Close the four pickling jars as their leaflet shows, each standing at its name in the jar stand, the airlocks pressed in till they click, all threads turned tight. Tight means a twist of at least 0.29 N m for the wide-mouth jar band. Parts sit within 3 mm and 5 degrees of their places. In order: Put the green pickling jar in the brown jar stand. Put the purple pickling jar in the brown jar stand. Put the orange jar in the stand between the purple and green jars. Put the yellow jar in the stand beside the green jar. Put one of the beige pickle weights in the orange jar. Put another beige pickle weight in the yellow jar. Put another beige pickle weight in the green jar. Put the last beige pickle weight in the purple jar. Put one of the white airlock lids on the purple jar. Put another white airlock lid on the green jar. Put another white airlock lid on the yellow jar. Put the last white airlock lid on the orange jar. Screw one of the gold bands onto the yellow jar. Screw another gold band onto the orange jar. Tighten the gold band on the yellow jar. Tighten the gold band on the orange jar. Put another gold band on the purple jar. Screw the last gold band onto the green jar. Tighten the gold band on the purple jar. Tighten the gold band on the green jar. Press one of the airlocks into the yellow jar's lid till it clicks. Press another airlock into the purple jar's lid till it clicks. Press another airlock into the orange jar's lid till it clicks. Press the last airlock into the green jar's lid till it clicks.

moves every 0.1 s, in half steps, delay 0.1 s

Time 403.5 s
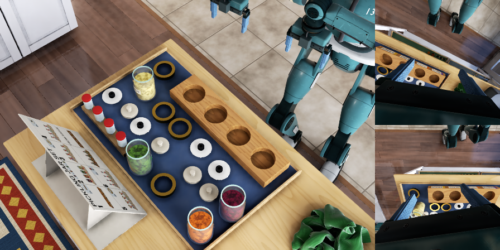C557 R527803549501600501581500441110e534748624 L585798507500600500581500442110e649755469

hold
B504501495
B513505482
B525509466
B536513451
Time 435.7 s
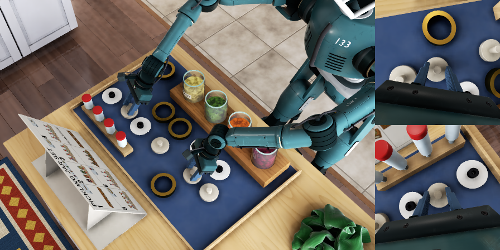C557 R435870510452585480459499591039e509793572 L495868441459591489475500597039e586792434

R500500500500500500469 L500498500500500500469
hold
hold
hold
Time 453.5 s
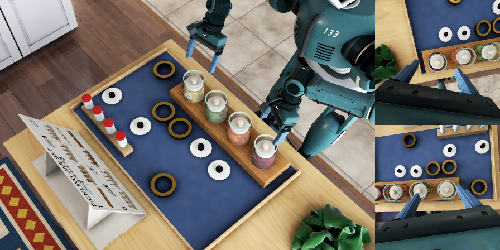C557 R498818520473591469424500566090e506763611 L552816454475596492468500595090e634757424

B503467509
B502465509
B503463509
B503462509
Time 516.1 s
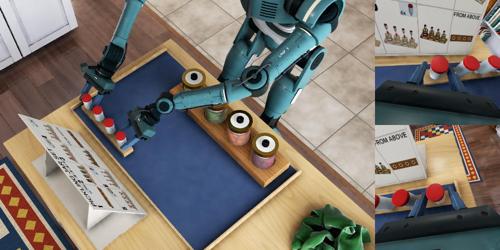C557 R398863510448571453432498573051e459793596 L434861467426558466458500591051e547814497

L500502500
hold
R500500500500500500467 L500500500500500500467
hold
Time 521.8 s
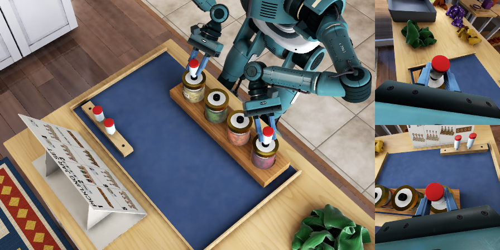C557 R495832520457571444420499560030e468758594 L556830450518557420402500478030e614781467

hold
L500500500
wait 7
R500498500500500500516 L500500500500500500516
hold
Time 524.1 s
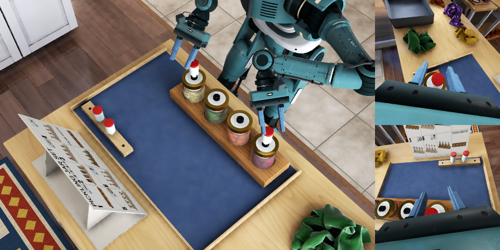C557 R475817514457572445421500561051e464754606 L562813443512570429401507490046e627777470

R404530470e482528508 L542484445528520494500
R405534473499502502500e483532504 L541488447526522495500
R407540474e485534499 L541490447526522495500
R408542472500502500500 L541490447525522497500
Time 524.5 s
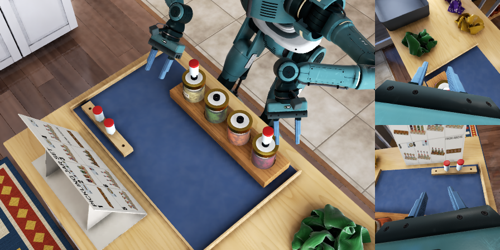C557 R455825509456572446421499562051e460761607 L571810432504583444401511508046e639781475

R408542472500504500500 L541492447524524498500
R410544472 L541496449522524498500
R410546472 L537500452522524498500
R410546472498502499500e498538476 L529508462524526498500
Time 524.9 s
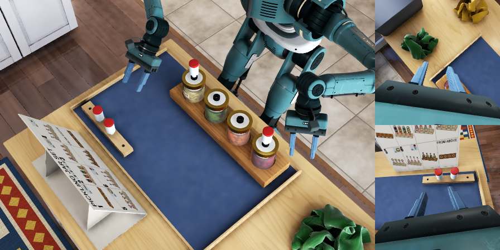C557 R437834504455572447422499563051e458770604 L578809422497590457404509525046e643783477

R413546471 L521514474523526500500
R416542473499502502500 L511516487520526503500
R422540475 L503516497518524504500
R434532477500504500500 L499510502514516503500
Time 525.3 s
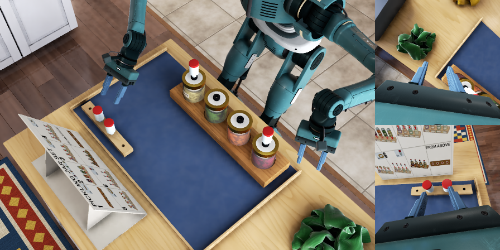C557 R419843499454571447423498564051e459780598 L581812419488596474410501544046e643783477

R449526481 L499506502508508501500
R466520487
R479516492497502501500
R491510495
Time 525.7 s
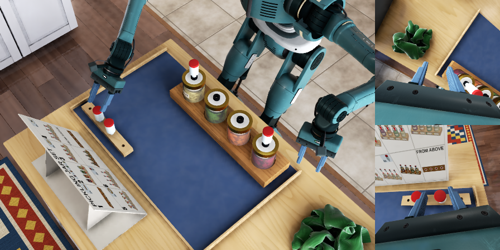C557 R410848496453571448425499566051e461787592 L581813419487597478412499548046e643783477

hold
R498502499
hold
hold
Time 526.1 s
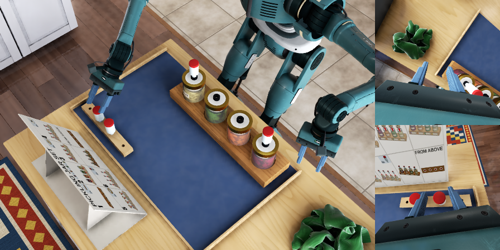C557 R410849496453571448425499566051e461787592 L581813419487597478412499547046e643783477

R503502499
R501512498
R500526500
R500544500
R500554500
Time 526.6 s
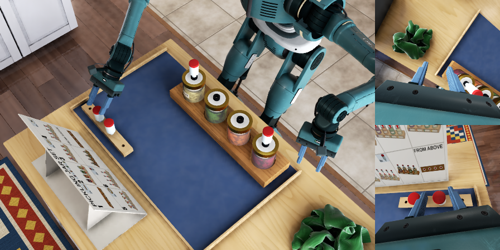C557 R410854496453571448425499566051e462791591 L581813419487597478412499547046e643783477

R500550500
R500540500
R500526500
R500516500
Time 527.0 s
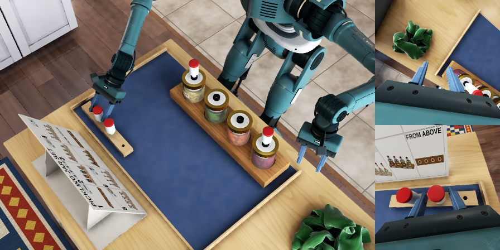C557 R410862496453571448425499566051e463796589 L581813419487597478412499547046e643783477

R500506500
hold
hold
R500500500500500500467
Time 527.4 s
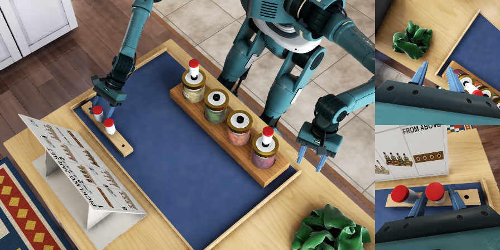C557 R410864496453571448425499566051e463797589 L581813419487597478412499547046e643783477

hold
hold
hold
hold
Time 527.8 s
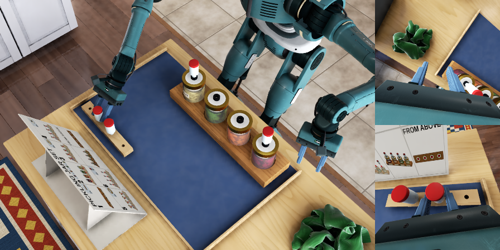C557 R410864496453571448425499566031e463797589 L581813419487597478412499547046e643783477

hold
R500498500
R500488500
R500474500
R507454498500498500500
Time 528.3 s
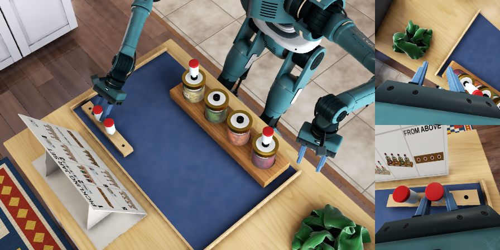C557 R410861496453571448425499566030e463795590 L581813419487597478412499547046e643783477

R520438497500494500500
R543432493500492500500e490442520
R568434489501490498500
R586440488503488499500
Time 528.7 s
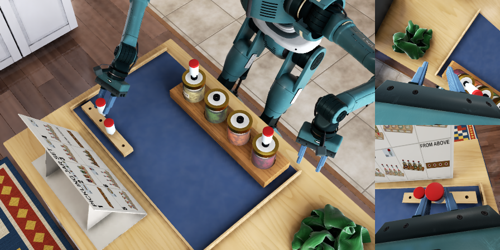C557 R419847494456571445421499562030e461784593 L581813419487597478412499547046e643783477

R596448485502488501500
R601456482500488500500
R605460482500486500500
R607464483501486498500e514462490
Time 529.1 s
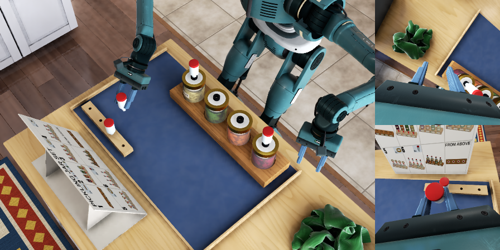C557 R440837490461571441416499554030e462775594 L581813419487597478412499547046e643783477

R607468483501488498500
R607472483500488500500
R607474483500488500500
R607476483500488500500
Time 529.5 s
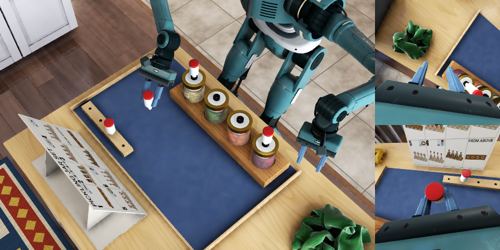C557 R466830486468571438411499545030e466768590 L581813419487597478412499547046e643783477

R610478482500488500500e531476469
R609482483500488500500e534476466
R609482483500488500500e534482466
R609484483501486498500e538486463
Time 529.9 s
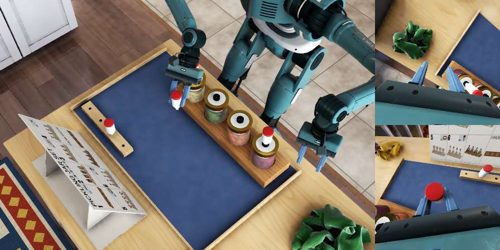C557 R487826482473571435408499538030e473764583 L581813419487597478412499547046e643783477

R610486482500486500500
R611488482500488500500
R611492484500488500500
R604496484500488500500
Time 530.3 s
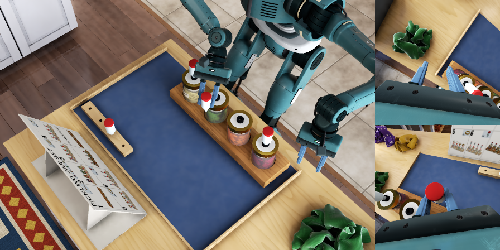C557 R514823477480571433404499528030e482762574 L581813419487597478412499547046e643783477

R600498484500488500500
R584502487500488500500e543500471
R568506489498486499500e534502479
R548508492498486499500
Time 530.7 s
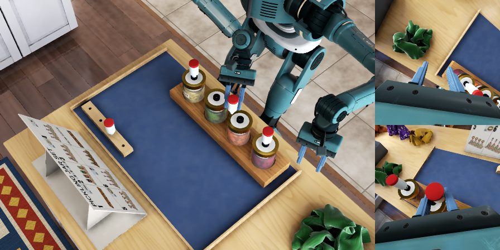C557 R530823474485571431402499520030e492763568 L581813419487597478412499547046e643783477

R532510495501488498500
R516508497501492498500
R504506500500496500500
hold
